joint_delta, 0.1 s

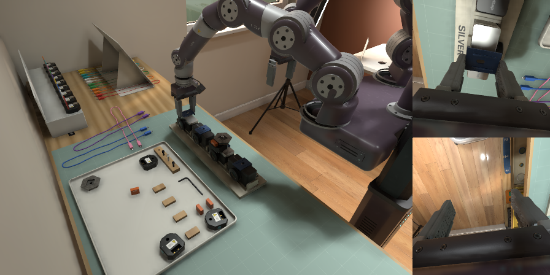R joints -39 17 21 103 0 40 39, 348 44 220, 0 0 -100, 0 100 0, 94. L joints 20 57 6 75 0 41 -20, 530 356 94, 0 0 -100, 0 100 0, 51. Torso joints 770. Base. Camera -246 797 657, 65 -45 -62, -57 -82 0

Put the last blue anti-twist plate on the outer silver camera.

R500501500499500500500500 L500501502501500497500490 B500500500
